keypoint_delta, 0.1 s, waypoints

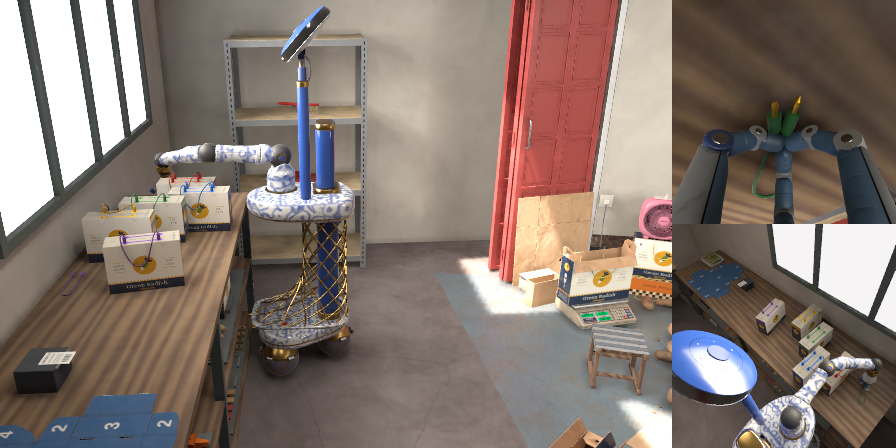R -854 1036 2960, 13 99 9, -15 -7 99, 3, tips 0 -9 132, 8 5 132, -8 5 133. Base. Camera 1039, 0 36 93, 100 1 0

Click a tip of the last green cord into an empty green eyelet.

R500501500500499505501499496t500504501i494497500m506496500 B500499500
